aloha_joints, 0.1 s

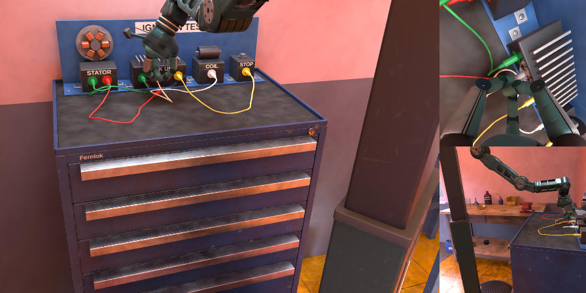R joints 32 44 49 35 -94 55, 606 -247 1011, 33 -18 -92, -5 -98 17, 2, tips 0 -5 150, -10 -6 132, -9 5 150. Torso joints 839. Base. Camera -199 643 1418, 48 -74 -47, -83 -56 5
[0.554, 0.773, 0.862, 0.610, -1.642, 0.956, 0.01, 0.000, -0.005, 0.150, -0.010, -0.006, 0.132, -0.009, 0.005, 0.150, 0.839, 0.000, 0.000, 0.000]

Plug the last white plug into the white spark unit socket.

[0.555, 0.764, 0.883, 0.609, -1.637, 0.950, 0.02, 0.000, 0.012, 0.138, -0.010, -0.005, 0.134, 0.006, -0.003, 0.140, 0.839, 0.000, 0.000, 0.000]
